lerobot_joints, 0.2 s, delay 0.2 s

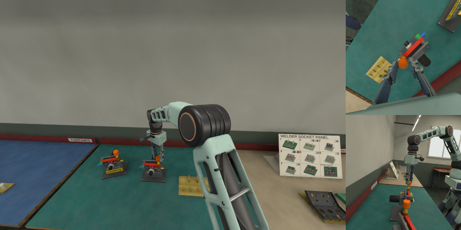R joints -29 40 10 76 -8 65 65, 504 343 232, 0 0 -100, 41 91 0, 37. Torso joints 401. Base. Camera 10 153 769, 88 18 -44, 20 -98 0
{"j1.pos": -29.4, "j2.pos": 39.7, "j3.pos": 10.5, "j4.pos": 76.4, "j5.pos": -7.6, "j6.pos": 64.5, "j7.pos": 64.8, "grip.pos": 27, "t1.pos": 401.4, "forward.pos": 0.0, "left.pos": 0.0, "turn_left.pos": 0.0}

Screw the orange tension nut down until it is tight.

{"j1.pos": -21.8, "j2.pos": 41.5, "j3.pos": 23.0, "j4.pos": 76.3, "j5.pos": -16.5, "j6.pos": 65.6, "j7.pos": 19.6, "grip.pos": 27, "t1.pos": 403.4, "forward.pos": 0.0, "left.pos": 0.3, "turn_left.pos": 0.0}
